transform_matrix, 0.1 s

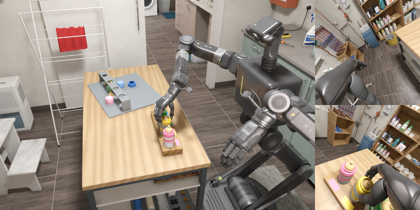R 473 -102 131, 5 18 -98, 94 33 11, 51, tips 15 12 124, 24 77 125, 6 78 125, -10 43 56, -22 42 51. L 350 397 317, 0 0 -100, -97 -25 0, 96, tips 15 12 123, 21 -106 124, 4 -106 125, -13 -107 122, -28 -104 102. Base. Camera 738 960 950, -17 -81 -55, -98 22 -2
right matrix: -0.346 0.937 0.051 0.473 0.926 0.332 0.180 -0.102 0.152 0.109 -0.982 0.131; gripper: 0.051; thumb: 0.015 0.012 0.124; index: 0.024 0.077 0.125; middle: 0.006 0.078 0.125; ring: -0.010 0.043 0.056; little: -0.022 0.042 0.051
left matrix: 0.245 -0.969 0.003 0.350 -0.969 -0.245 -0.001 0.397 0.002 -0.002 -1.000 0.317; gripper: 0.096; thumb: 0.015 0.012 0.123; index: 0.021 -0.106 0.124; middle: 0.004 -0.106 0.125; ring: -0.013 -0.107 0.122; little: -0.028 -0.104 0.102
base: 0.000 0.000 0.000

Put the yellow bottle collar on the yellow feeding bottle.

right matrix: -0.345 0.937 0.051 0.473 0.926 0.331 0.180 -0.102 0.152 0.109 -0.982 0.121; gripper: 0.036; thumb: 0.018 0.045 0.117; index: 0.022 0.061 0.122; middle: 0.006 0.062 0.120; little: -0.021 0.042 0.051
left matrix: 0.245 -0.969 0.003 0.350 -0.969 -0.245 -0.001 0.397 0.002 -0.003 -1.000 0.316
